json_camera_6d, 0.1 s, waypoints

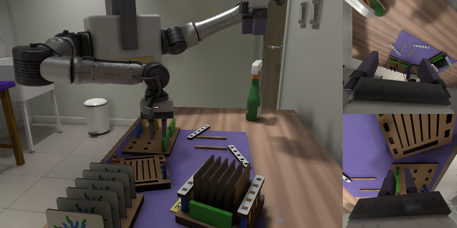R -39 54 820, 3 95 31, -100 3 2, 24. L 280 -286 925, 3 95 32, 11 32 -94, 94. Base. Camera 413, -3 -95 -32
{"right": {"position": [-0.039, 0.054, 0.820], "rotation": [-0.006, 0.315, -0.949, -0.999, 0.030, 0.017], "gripper": 0.024}, "left": {"position": [0.280, -0.286, 0.925], "rotation": [0.994, -0.063, 0.092, 0.107, 0.316, -0.943], "gripper": 0.094}, "base": [0.000, 0.000, 0.000]}

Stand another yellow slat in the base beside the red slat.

{"right": {"position": [-0.047, 0.035, 0.869], "rotation": [-0.059, 0.322, -0.945, -0.998, 0.007, 0.065], "gripper": 0.024}, "left": {"position": [0.281, -0.286, 0.924], "rotation": [0.992, -0.069, 0.105, 0.121, 0.313, -0.942], "gripper": 0.094}, "base": [0.000, 0.000, 0.000]}
